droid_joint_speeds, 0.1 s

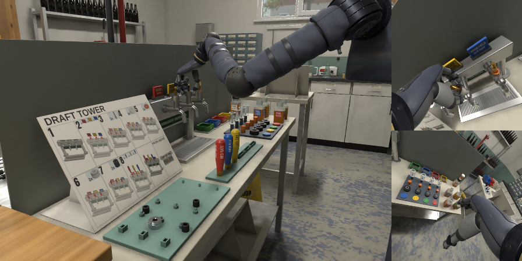R joints 110 94 -88 129 -99 78 -144, 419 -379 1227, 0 0 -100, 100 0 0, 96, tips 15 -12 123, 21 106 124, 4 106 125, -13 107 122, -28 104 102. L joints 49 30 -32 87 19 -92 49, 658 290 1070, 1 -1 -100, -89 -46 0, 31, tips 14 -23 124, 24 -69 125, 6 -69 125, -10 -40 66, -21 -39 59. Torso joints 823. Base. Camera -282 1060 1233, 73 -63 -26, -65 -76 0

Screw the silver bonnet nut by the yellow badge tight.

[0.01, 0.00, 0.01, 0.02, 0.00, 0.01, 0.02, 0.00, 0.000, 0.000, 0.000, 0.000, 0.000, 0.000, 0.000, 0.000, 0.000, 0.000, 0.000, 0.000, 0.000, 0.000, 0.000, 0.22, -0.53, 0.00, -0.58, -0.86, -0.84, 1.37, 0.70, 0.000, 0.000, 0.000, 0.000, 0.013, 0.010, 0.000, 0.014, 0.010, 0.000, 0.000, 0.000, 0.000, 0.000, 0.000, 0.000, 0.000, 0.000, 0.00]
